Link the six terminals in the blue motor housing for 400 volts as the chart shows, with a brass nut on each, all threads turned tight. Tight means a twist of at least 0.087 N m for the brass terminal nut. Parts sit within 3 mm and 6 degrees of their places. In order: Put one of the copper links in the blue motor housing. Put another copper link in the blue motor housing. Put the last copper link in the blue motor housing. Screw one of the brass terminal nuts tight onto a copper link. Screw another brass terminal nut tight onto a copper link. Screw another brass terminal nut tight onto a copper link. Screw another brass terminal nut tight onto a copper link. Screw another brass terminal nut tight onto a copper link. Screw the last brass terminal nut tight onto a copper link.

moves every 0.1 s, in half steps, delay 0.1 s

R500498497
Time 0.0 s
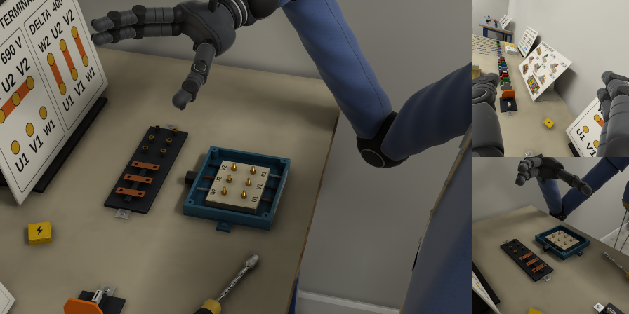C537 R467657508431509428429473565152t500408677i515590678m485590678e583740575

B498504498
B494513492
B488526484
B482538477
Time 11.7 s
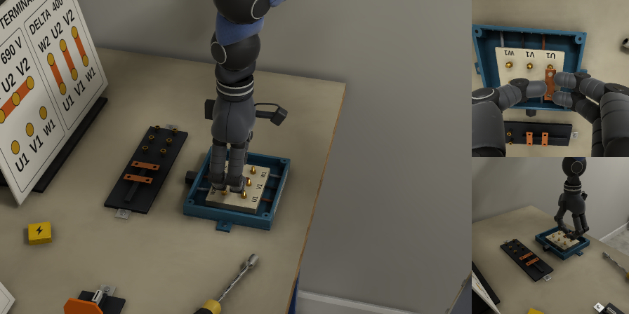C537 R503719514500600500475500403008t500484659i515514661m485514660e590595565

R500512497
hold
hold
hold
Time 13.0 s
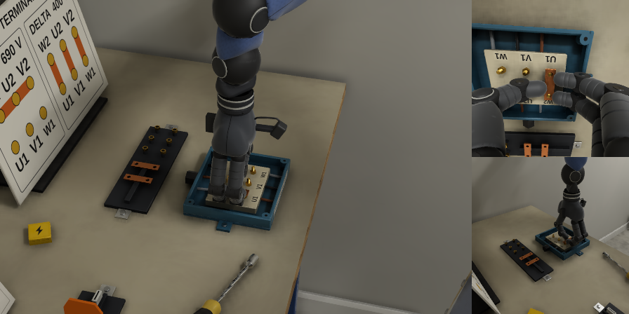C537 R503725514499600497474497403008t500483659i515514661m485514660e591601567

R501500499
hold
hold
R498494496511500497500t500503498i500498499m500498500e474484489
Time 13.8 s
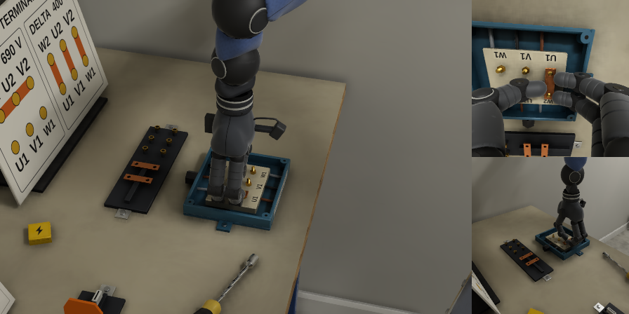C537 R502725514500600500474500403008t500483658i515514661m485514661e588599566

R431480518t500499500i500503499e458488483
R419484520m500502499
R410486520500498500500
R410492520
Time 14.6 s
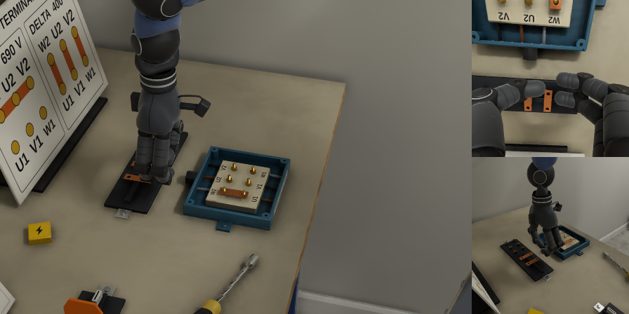C537 R470721523501600499475499403013t500482658i515517660m485517660e566598556

R456510508
R476508505
R492504500
hold
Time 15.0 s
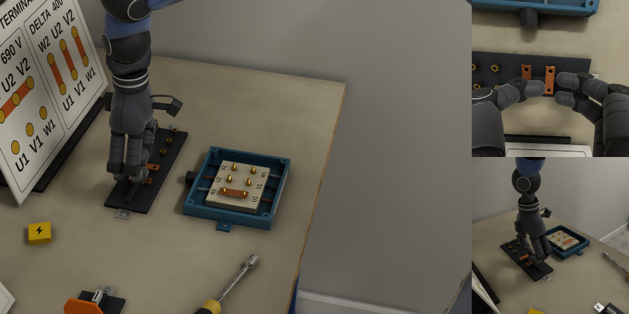C537 R460723526501600499475500403013t500482658i515517660m485517660e558600553

hold
hold
R500508497
R500516497
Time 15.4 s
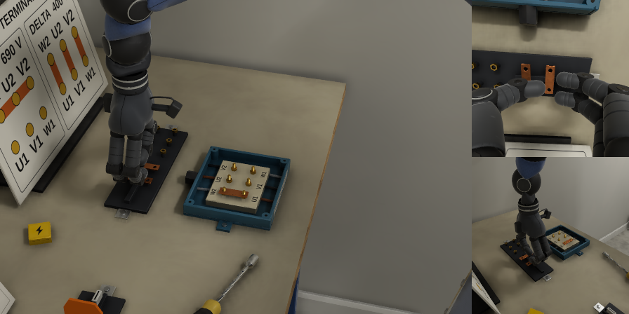C537 R459723526500600500475500403013t500482658i515517660m485517660e558600553

R500522497501502501500
R500518497
R501512499
R501506499
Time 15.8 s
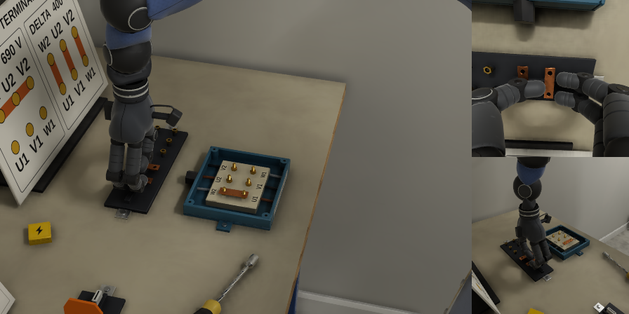C537 R459728526500600500474500403013t500482658i515517660m485517660e557603553

hold
hold
hold
Rt500505500i500495500m500495500
hold
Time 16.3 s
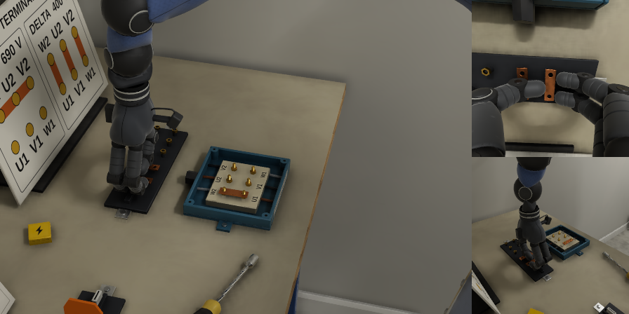C537 R459729526499600500474500403013t500482658i515517660m485517660e557604553

Ri500495500m500495500
Rt500499500i500500499m500500499
R500500497t500502498i500499498m500499498
Rt500503497i500498498m500498498
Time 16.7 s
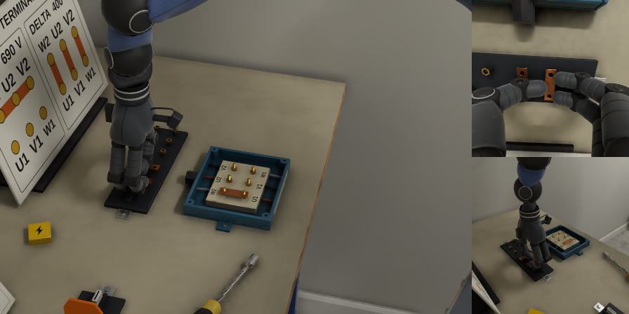C537 R459728526499600500474500403008t500484659i515514660m485514660e558603553

R500496497t500503498i500498499m500498499
R501490496
R508480497
R520466497e516480504
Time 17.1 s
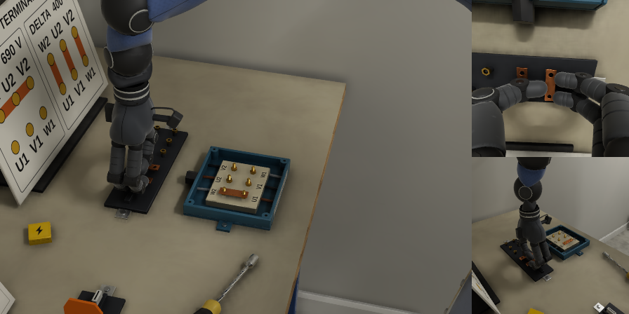C537 R460728526499600500474500403008t500484658i515515659m485515660e558603553

R542460496e533476512
R566460494e552478521
R585470494e566486529
R592478493499500499500e570490530
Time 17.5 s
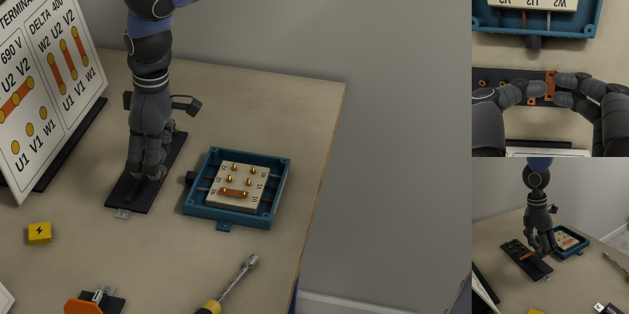C537 R470721525499600501474501403008t500484658i515515659m485515660e565598556

R593488491e575496532
R593494491e574498529
R593500491
R589504490
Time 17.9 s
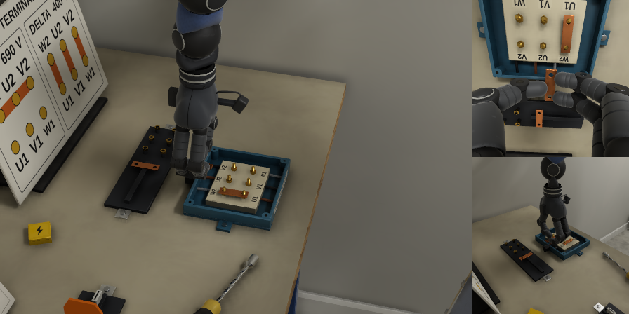C537 R489719524499600500474500403008t500484658i515515659m485515660e581596563

R575506493
R558510494
R535510495
R517506497
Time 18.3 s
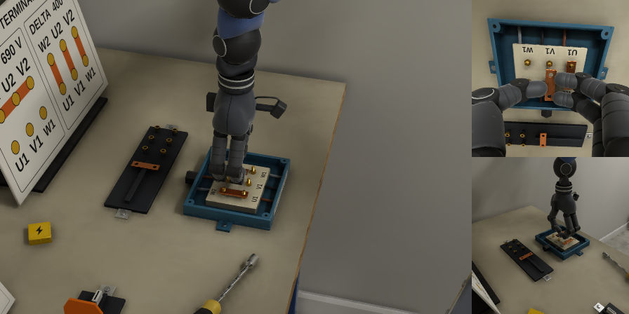C537 R504721523499600500474500403008t500484658i515515659m485515660e594597567

R506502497
hold
hold
hold
R501502499
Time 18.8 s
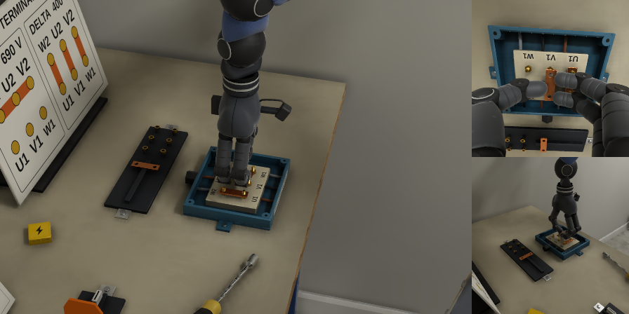C537 R505722523500600500474500403008t500484658i515515659m485515660e596598568

R501508499
R501510499
R501508499e497504500
R500506497
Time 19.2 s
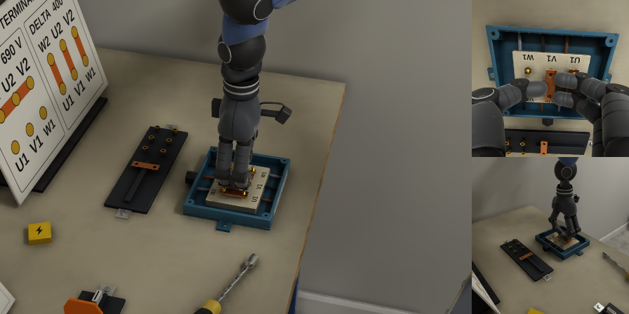C537 R505724523500600500474500403008t500484658i515515659m485515660e595599568

R500506497499500501500
R501508499489500503500
R503506500482500505500
R503502500485500505500
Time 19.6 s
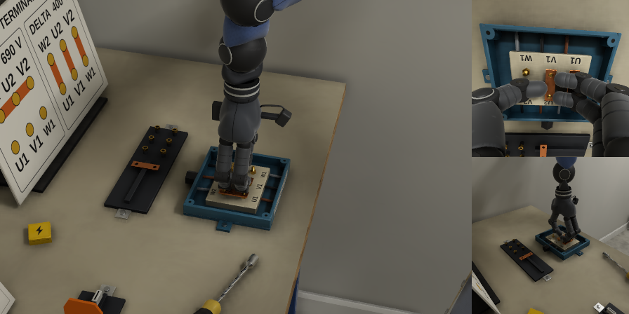C537 R505726523499600495474495403008t500484658i515515659m485515660e597601569

hold
hold
hold
hold
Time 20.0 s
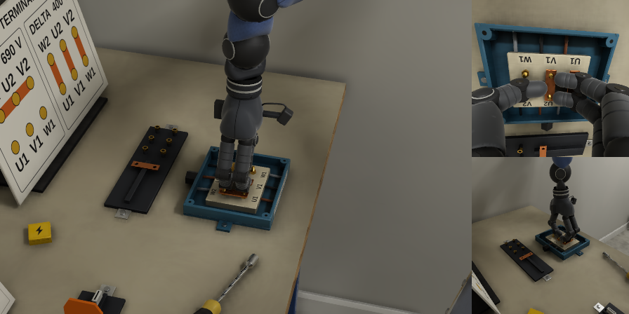C537 R505726523497599490475490404008t500484658i515515660m485515660e601603570

R500496497511500497500t500502499i500499500m500499500
R497492497521500495500t500500499i500501500m500501500
R483484498518500495500t500498500i500502500m500502500
R469480504
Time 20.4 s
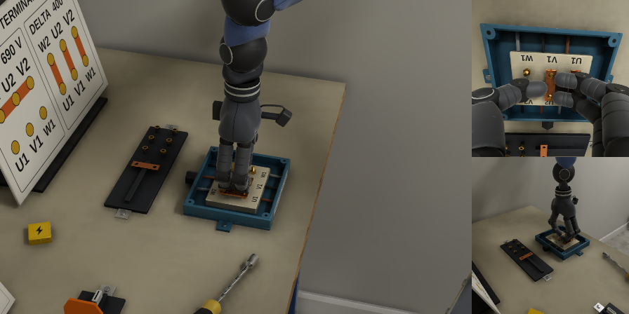C537 R505725523499600499474499403008t500484658i515515660m485515660e597601569

R448478512e461486486
R431480521e453490483
R417482521e440494479
R413488523500500500500e436502478
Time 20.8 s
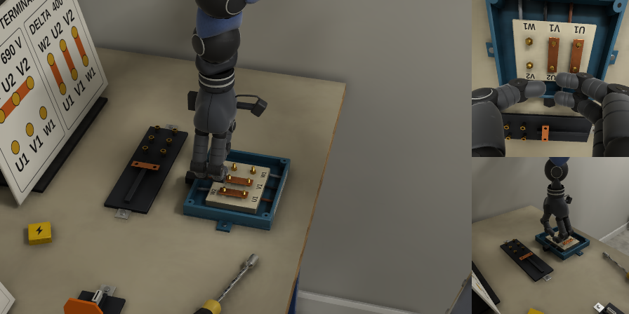C537 R493722527500600500474500403012t500482658i515516660m485516660e588598565

R410490523e434504477
R410494523e437508477
R414498521e434510474
R421502519e437512474
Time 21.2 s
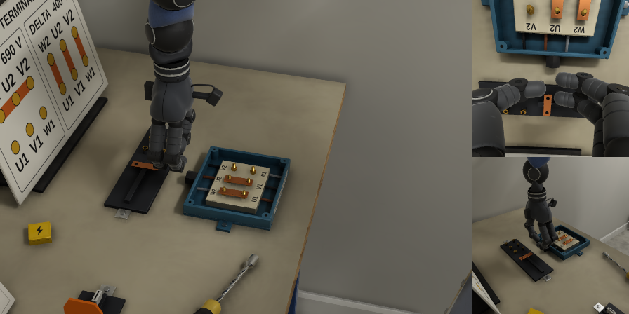C537 R474720532501600500474500403012t500482658i515516660m485516660e574597560

R437508515
R456512511
R476508505
R492502500
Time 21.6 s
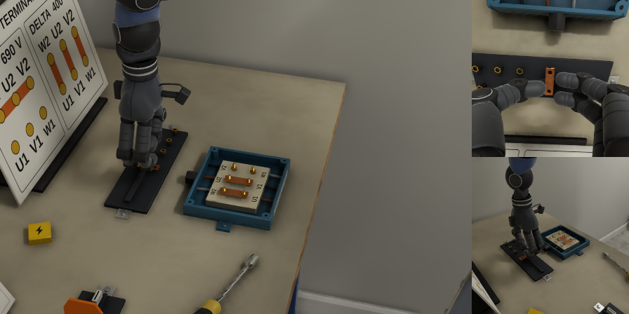C537 R462723535501600500474500403012t500482658i515516660m485517660e563600555

R500500497
hold
hold
hold
R500506497
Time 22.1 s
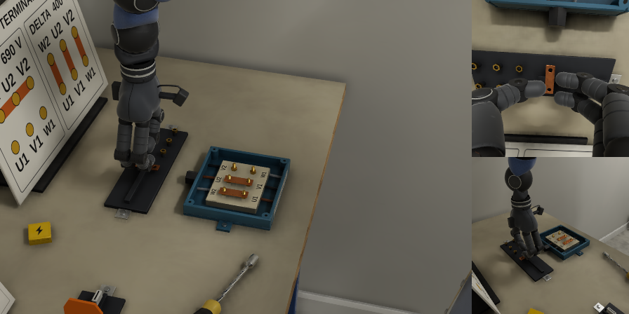C537 R462723535500600500474500403012t500482658i515516660m485517660e562600555

R500516497
R500522497
R501520499
R501512499
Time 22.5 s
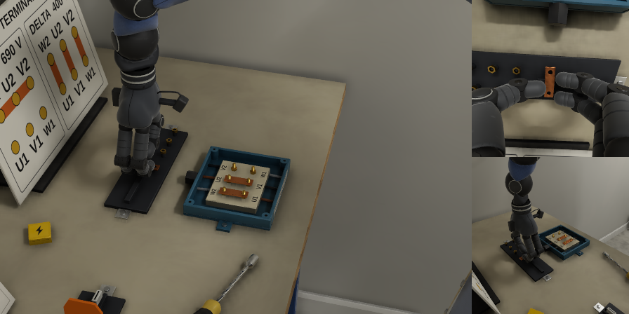C537 R462727535500600500474500403012t500482658i515516660m485517660e562602555

R500506497
R500500497
Rt500499501
hold
hold
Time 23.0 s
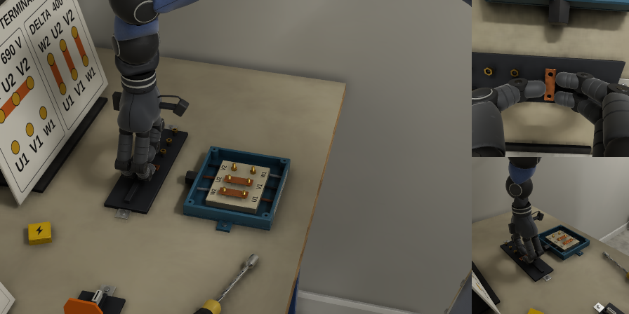C537 R462729536500600500474500403012t500482658i515516660m485517660e561604556

Rt500505500i500496500m500495500
hold
Rt500504500i500496500
Rt500500499i500500499m500499500
Rt500502498i500498498m500498498
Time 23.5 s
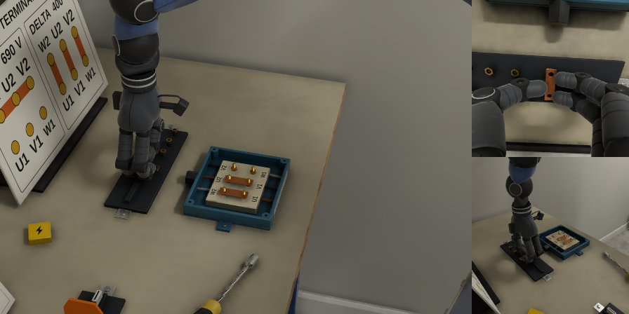C537 R462728536500600500474500403008t500484659i515514660m485514661e561604556

Rt500503498m500497498
R500496497
R503490497
R508480497
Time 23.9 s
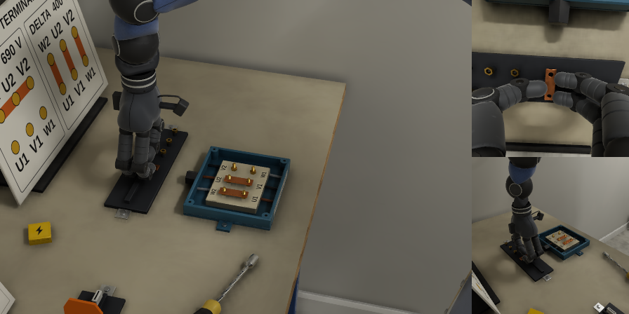C537 R462728536500600500474500403008t500484658i515514659m485514660e561604556

R521466495i500497499
R541460494e537476513
R565460492e557474521
R583468490e570482527
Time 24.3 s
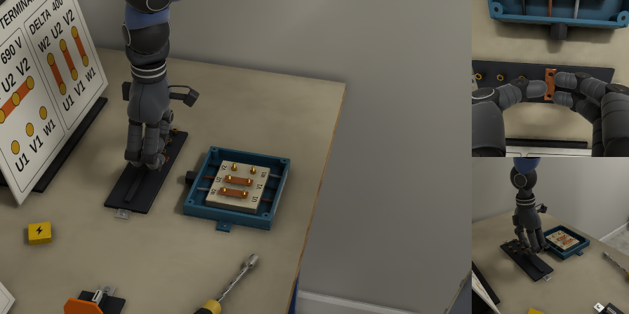C537 R468722535500600501474500403008t500484659i515514660m485514660e566600557

R592478490e576490530
R593488489e579496530
R593494489e576500527
R592500490e577502526
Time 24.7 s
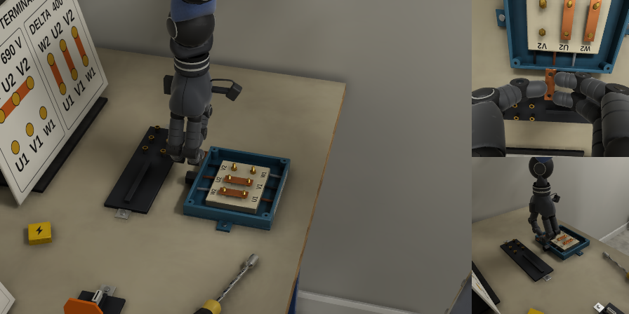C537 R487719533499600501474500403008t500484659i515514660m485514660e582596563

R589504490
R578508490
R556510493
R535510495
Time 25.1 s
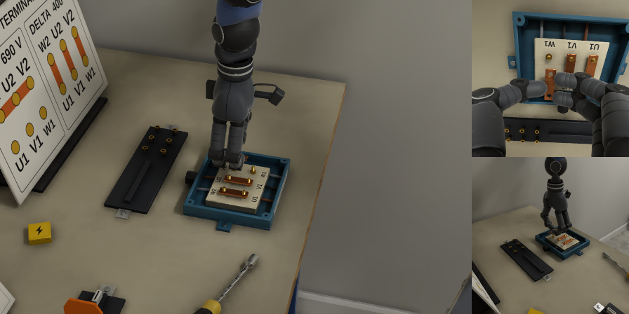C537 R504720532499600501474500403008t500484659i515514660m485514660e598597568

R517506497
R506500497
hold
hold
hold
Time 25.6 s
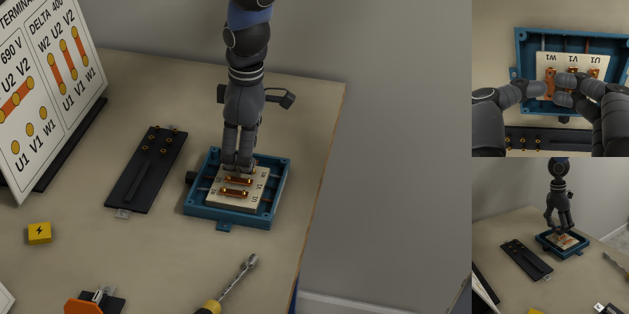C537 R507722532500600500474500403008t500484659i515514660m485514660e601598569

R499504499
R499510499
R500510497
R500508497
R500506497
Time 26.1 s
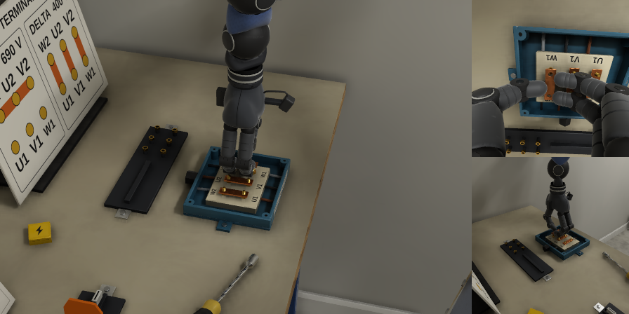C537 R507724532500600500474500403008t500484659i515514660m485514660e601599569

R501506499499500501500t500504498i500498500
R501506499489500503500
R501506499480500506500e544524514
R501504501485500505500
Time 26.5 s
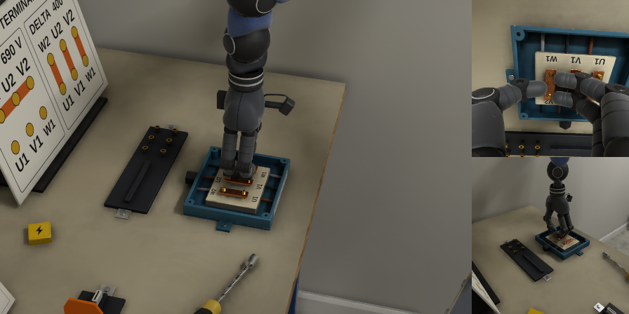C537 R507725532499600497474497403008t500484659i515514660m485514660e602601570

hold
hold
R498496496511500497500t500503498m500498499
R497492494521496495500t500501500i500499500m500499500
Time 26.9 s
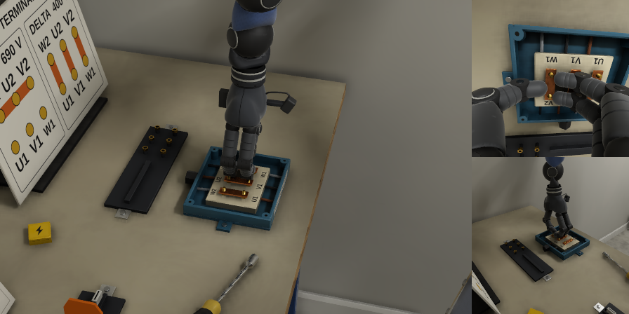C537 R507726532497599490475490404008t500484659i515514660m485514660e606603571

R490484496517476497500t500499500i500501500m500501500
R482474502507454498500t500498500i500503500m500503500
R466470510503430500500t500498500e470472485
R450472516501414499500t500498500e457470482
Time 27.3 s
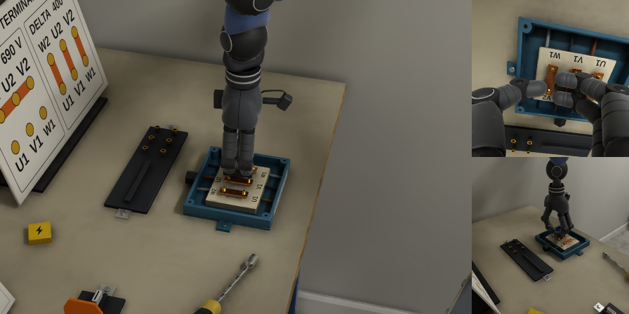C537 R505723533500600499491499400010t500483659i515515661m485515660e600599569

R437480518500408500500e447472478
R431486521500410500500e443478476
R429490523501408501500e438466469
R429494523501408501500e434468465
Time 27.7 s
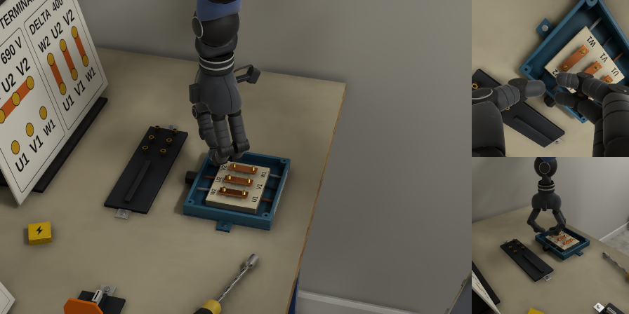C537 R493720537500600500552499415013t500481659i515517660m485517660e589592564

R430498522501406501500e435476467
R433504522499406501500e438486469
R437508520499406501500e443502476
R451512514501412501500e460534496
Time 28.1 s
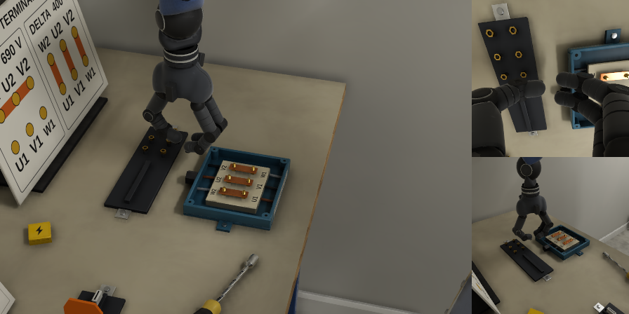C537 R478720542501600500594499466013t500481659i515517660m485517660e575586557

R465514508501422501500e473538502
R483510503500444503500
R493502499500464503500
R500498497501484501500
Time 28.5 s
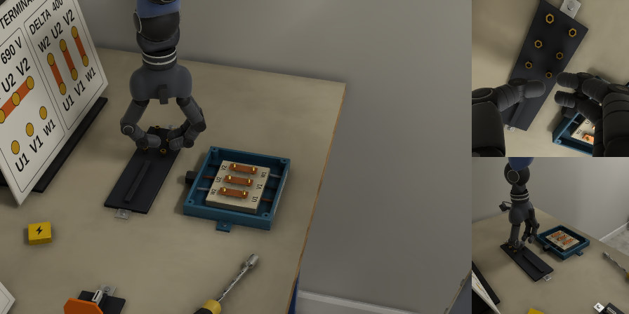C537 R470723545500600500598500520013t500481659i515517660m485517660e569590555

hold
hold
R499506499
R499514499
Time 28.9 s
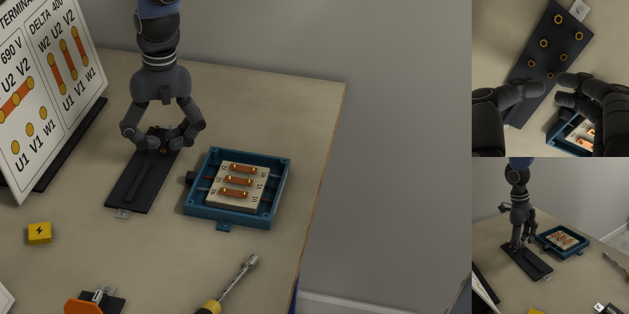C537 R470723545500600500596500527013t500481659i515517660m485517660e569589555

R499520499
R500518497
R500512497
R500504497e500524508
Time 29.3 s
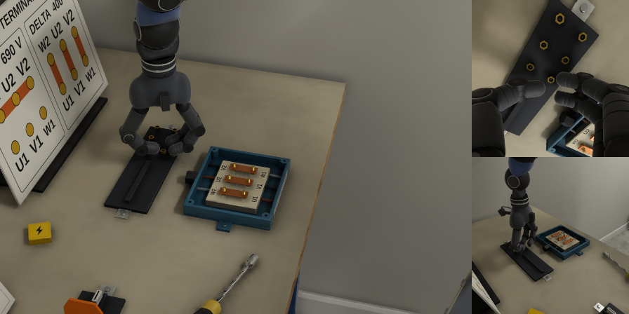C537 R470727545500600500596500527013t500481659i515517660m485517660e568592555

R500500497
hold
hold
hold
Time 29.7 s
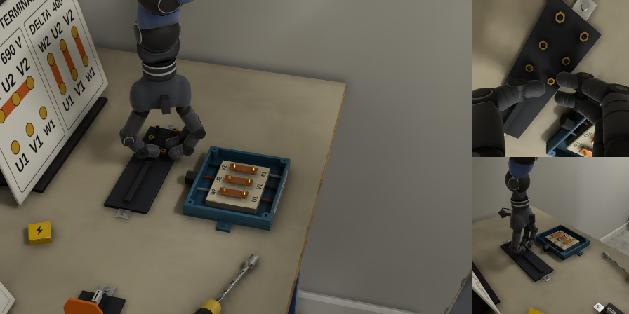C537 R470728545500600500596500527013t500481659i515517660m485517660e568594557

Rt500506500i500494500m500495500
hold
Rm500495500
Rt500504500i500494500m500495500
Rt500499500i500499500m500495500
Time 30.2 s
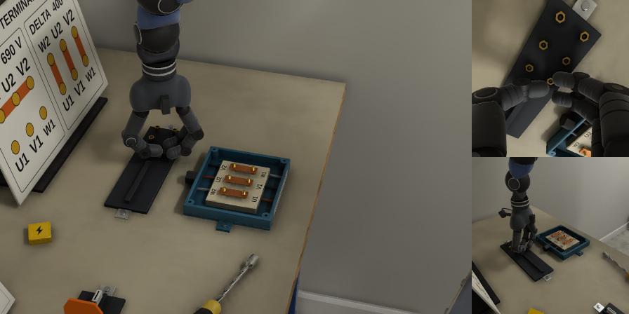C537 R470728545500600500596500527003t500487659i515512661m485512660e568594556

Ri500499499m500495500
Rt500501498i500497498m500500499
Rt500503498i500496498m500500499
R500494497i500497498m500502499
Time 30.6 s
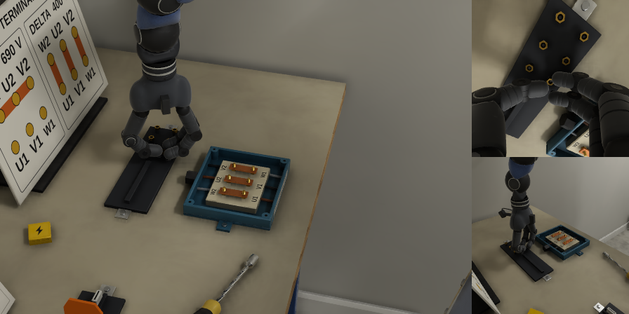C537 R470728545500600500596500527001t500486659i515511661m485508660e568594556

R501488496t500503499m500501500
R507478493500490500500i500496498
R518466484500472500500m500499500
R536460471500450500500
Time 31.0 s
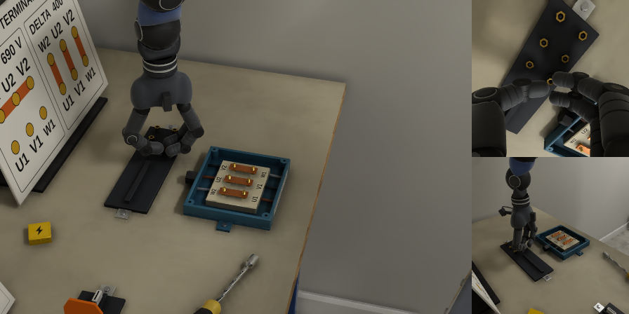C537 R471726544500600500595500532001t500487659i515512661m485509659e569593556

R557462454500430500500e544478511
R573468445500416500500e554488518
R582478439499414499500t500503498i500495498
R581486437499414499500
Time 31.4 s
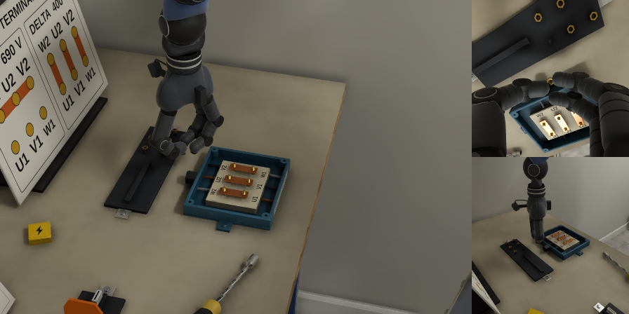C537 R483719535499600501567500575001t500487659i515512661m485508659e578587558

R584494434500412497500
R581498434500412497500e537474502
R577502438499414499500e533478500
R568506448497418497500e526484502
